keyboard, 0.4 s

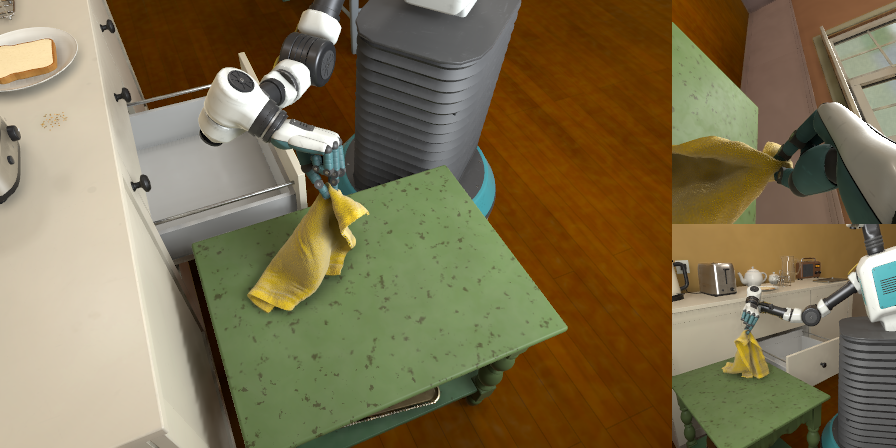R -7 623 551, 29 83 -48, 95 -28 9, 0, tips 8 35 125, 17 48 125, 6 45 63, -10 43 56, -22 42 51. Camera 1383, 0 80 60, 100 0 0

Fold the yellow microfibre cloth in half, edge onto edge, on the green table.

> d21 f49 w40 i1 q7 j2
